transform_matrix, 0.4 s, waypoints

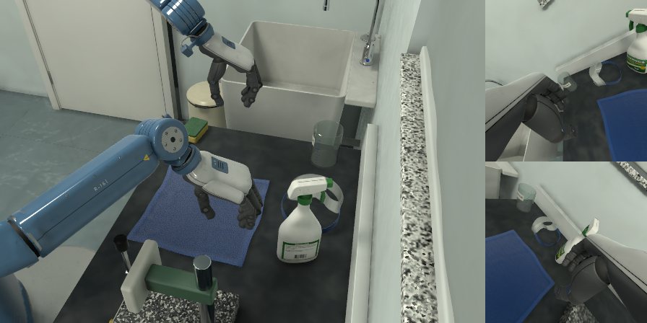R 499 -499 995, -1 1 -100, 91 -42 -2, 52, tips 21 29 177, 29 105 178, 6 100 178, -18 101 173, -39 113 155. L 683 -207 1073, -2 2 -100, -90 43 3, 52, tips 21 -29 177, 29 -105 178, 6 -100 178, -18 -101 173, -39 -116 156. Camera 184 -1111 1775, 37 64 -67, 86 -51 0
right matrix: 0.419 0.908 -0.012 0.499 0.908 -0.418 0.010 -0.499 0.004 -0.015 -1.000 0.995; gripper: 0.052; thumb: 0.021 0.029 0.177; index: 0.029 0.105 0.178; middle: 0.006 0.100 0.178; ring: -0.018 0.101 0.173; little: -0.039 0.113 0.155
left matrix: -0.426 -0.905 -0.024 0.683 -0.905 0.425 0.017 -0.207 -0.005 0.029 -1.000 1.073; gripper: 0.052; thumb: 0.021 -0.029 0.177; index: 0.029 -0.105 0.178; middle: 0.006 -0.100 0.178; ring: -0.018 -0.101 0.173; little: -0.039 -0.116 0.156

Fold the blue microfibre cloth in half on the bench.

right matrix: 0.548 0.836 -0.010 0.501 0.837 -0.548 0.014 -0.497 0.006 -0.016 -1.000 0.936; gripper: 0.042; thumb: 0.022 0.036 0.176; index: 0.029 0.097 0.178; middle: 0.006 0.097 0.178; ring: -0.018 0.098 0.173; little: -0.039 0.101 0.155
left matrix: -0.556 -0.831 -0.017 0.696 -0.831 0.556 0.008 -0.253 0.003 0.019 -1.000 1.017; gripper: 0.043; thumb: 0.022 -0.036 0.176; index: 0.029 -0.096 0.178; middle: 0.006 -0.098 0.178; ring: -0.018 -0.098 0.173; little: -0.039 -0.101 0.155
